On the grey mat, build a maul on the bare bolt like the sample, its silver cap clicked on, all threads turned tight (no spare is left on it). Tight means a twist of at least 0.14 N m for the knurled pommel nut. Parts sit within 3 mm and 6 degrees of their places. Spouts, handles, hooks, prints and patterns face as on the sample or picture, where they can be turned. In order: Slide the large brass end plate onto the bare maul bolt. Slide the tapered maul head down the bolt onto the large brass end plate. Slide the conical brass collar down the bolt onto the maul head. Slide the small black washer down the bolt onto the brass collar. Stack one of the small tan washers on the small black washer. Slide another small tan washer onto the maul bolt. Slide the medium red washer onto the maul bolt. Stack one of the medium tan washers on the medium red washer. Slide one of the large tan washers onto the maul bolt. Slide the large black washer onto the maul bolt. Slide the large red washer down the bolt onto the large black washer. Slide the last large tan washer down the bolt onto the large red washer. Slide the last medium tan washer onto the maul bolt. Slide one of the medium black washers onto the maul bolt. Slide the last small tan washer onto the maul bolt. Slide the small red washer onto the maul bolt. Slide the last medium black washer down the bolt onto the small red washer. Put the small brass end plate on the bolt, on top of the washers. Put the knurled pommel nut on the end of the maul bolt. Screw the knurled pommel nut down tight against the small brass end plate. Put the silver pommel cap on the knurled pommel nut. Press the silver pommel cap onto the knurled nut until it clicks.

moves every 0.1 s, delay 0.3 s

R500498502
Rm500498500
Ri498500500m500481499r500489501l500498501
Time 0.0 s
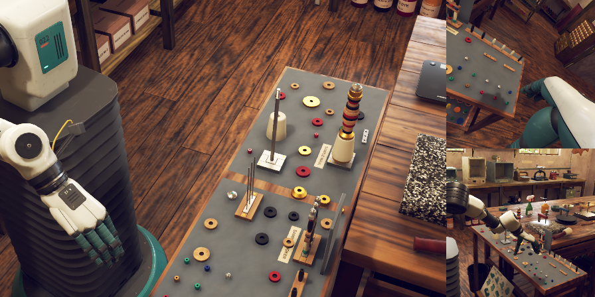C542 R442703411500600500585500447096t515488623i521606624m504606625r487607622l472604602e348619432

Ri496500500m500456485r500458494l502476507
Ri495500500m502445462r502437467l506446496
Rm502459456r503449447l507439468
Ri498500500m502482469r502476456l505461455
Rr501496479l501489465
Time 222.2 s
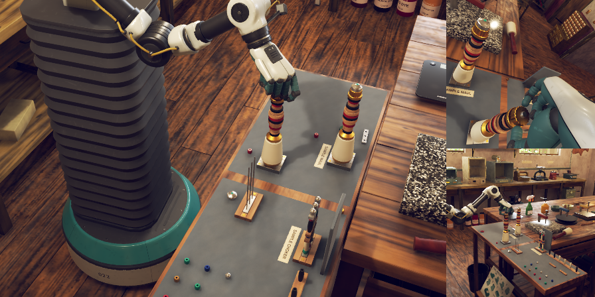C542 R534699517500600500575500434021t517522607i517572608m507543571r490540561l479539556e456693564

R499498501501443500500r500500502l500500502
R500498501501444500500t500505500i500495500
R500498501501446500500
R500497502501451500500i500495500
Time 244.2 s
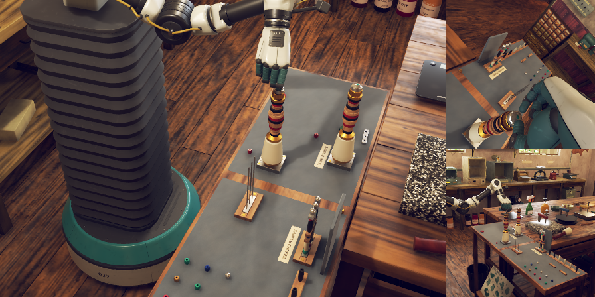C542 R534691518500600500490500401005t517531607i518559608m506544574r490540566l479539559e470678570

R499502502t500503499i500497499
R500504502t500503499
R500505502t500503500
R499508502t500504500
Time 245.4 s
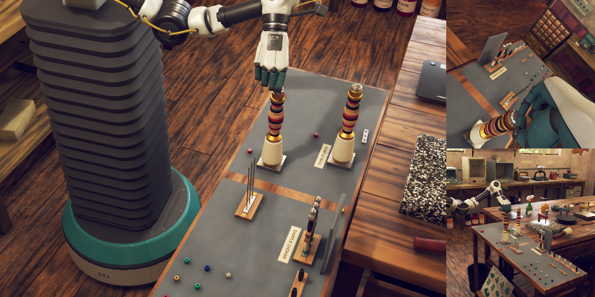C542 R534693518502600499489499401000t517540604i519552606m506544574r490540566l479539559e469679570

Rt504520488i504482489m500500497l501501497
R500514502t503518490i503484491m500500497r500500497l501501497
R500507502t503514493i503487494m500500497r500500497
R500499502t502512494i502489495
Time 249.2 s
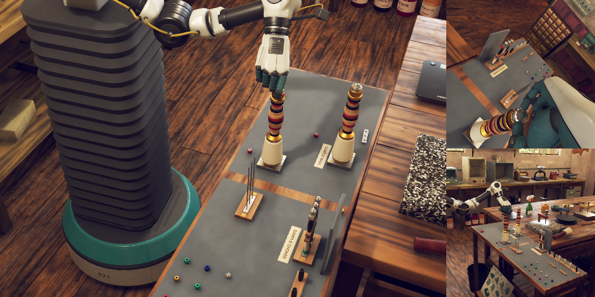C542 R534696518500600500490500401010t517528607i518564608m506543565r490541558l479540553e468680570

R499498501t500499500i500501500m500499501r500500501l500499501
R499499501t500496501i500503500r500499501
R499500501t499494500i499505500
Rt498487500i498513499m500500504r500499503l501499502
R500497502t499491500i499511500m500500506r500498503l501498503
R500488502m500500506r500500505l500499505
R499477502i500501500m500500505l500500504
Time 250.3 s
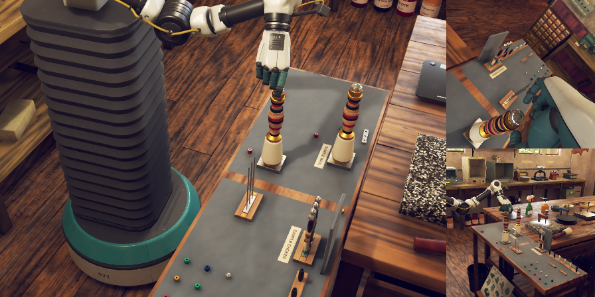C542 R534692518500600500490500401029t516516607i516578608m506543572r491540563l478539557e469678570

R499486502
R499494502
hold
Rr500500501
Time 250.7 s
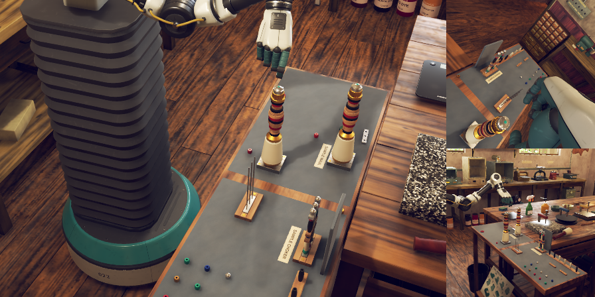C542 R534679518500600500490500401029t516516607i516577608m506543574r490540565l479539559e473671569

hold
hold
hold
hold
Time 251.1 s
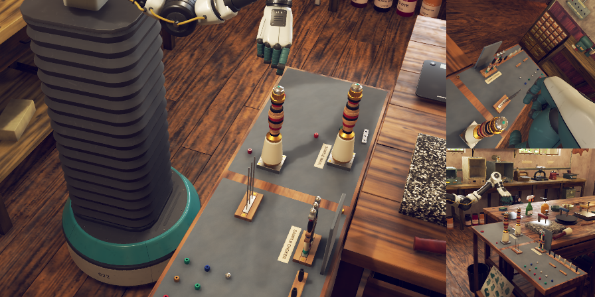C542 R534678518500600500490500401029t516516607i516577608m506543574r490540566l479539560e473671569

hold
hold
hold
hold
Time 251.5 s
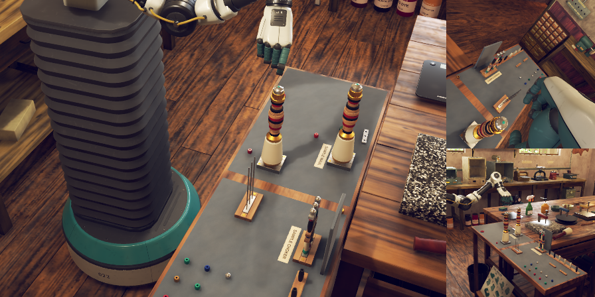C542 R534678518500600500490500401029t516516607i516577608m506543574r490540566l479539560e473671569

done
